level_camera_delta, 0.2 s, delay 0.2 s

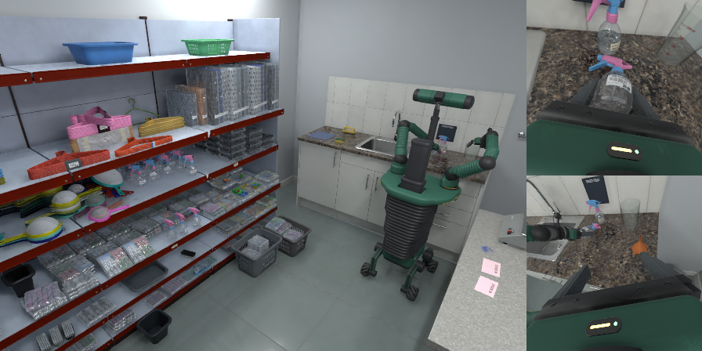R 1682 841 2390, 22 59 78, 96 0 -28, 110. L 1635 1053 2852, 67 61 42, 53 1 -85, 70. Base. Camera 2021, 0 42 91, 100 0 0

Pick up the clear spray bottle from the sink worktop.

R500500500500500500499 L467500444499531500495 B500500500
